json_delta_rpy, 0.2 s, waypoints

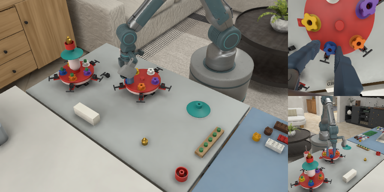R 496 -249 834, 0 0 -100, 50 87 0, 45. Base. Camera 1216 465 1640, -56 -49 -67, -64 77 -3

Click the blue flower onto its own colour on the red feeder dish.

{"arm": {"position": {"x": 3.0, "y": 15.1, "z": 22.2}, "rotation": {"roll": 0.0, "pitch": 0.1, "yaw": 1.0}}, "base": {"forward": 0.1, "left": 0.1, "turn_left": 0.0}}
